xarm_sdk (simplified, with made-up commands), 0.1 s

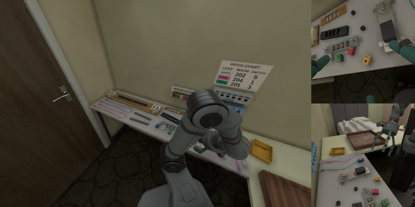R 328 -239 1095, 63 -13 -77, -26 -96 -5, 128. Base. Head -16 37. Camera 23 144 1682, 76 -22 -61, -28 -96 0
arm.set_servo_cartesian([327.8, -239.0, 1094.8, -176.1, -39.8, -17.7])
arm.set_gripper_position(850)
base.move(0.0, 0.0, 0.0)
head.move(-16.3, 37.5)

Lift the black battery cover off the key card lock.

arm.set_servo_cartesian([327.9, -238.7, 1094.9, -176.0, -39.9, -17.7])
base.move(3.8, -3.7, 2.4)
